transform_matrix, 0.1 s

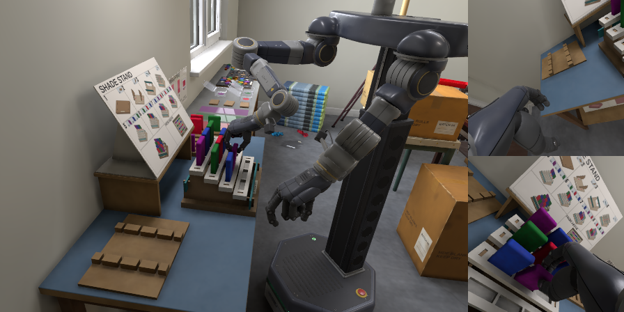R 482 -60 171, 6 -23 -97, 84 -51 17, 12, tips 15 34 124, 23 61 125, 6 61 125, -10 43 56, -22 41 51. L 503 329 182, 0 0 -100, -98 21 0, 58, tips 15 -10 124, 24 -84 126, 7 -83 126, -10 -40 66, -21 -39 60. Base. Camera 861 795 644, -35 -81 -47, -92 38 5
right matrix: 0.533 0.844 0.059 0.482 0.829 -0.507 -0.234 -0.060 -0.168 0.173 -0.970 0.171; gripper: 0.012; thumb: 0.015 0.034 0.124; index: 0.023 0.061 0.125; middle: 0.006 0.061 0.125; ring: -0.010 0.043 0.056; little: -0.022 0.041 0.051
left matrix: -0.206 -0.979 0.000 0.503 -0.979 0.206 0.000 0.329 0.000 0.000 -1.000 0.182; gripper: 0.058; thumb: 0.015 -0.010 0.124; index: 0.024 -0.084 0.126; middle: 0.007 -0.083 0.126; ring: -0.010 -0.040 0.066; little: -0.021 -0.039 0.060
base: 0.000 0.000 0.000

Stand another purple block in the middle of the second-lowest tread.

right matrix: 0.533 0.844 0.058 0.482 0.829 -0.507 -0.234 -0.062 -0.168 0.173 -0.970 0.171; gripper: 0.000; thumb: 0.017 0.051 0.118; index: 0.023 0.052 0.122; middle: 0.006 0.050 0.121; little: -0.021 0.041 0.051
left matrix: -0.206 -0.979 -0.001 0.503 -0.979 0.206 0.000 0.329 0.000 0.001 -1.000 0.181; thumb: 0.015 -0.011 0.124; middle: 0.007 -0.083 0.125; little: -0.021 -0.038 0.060
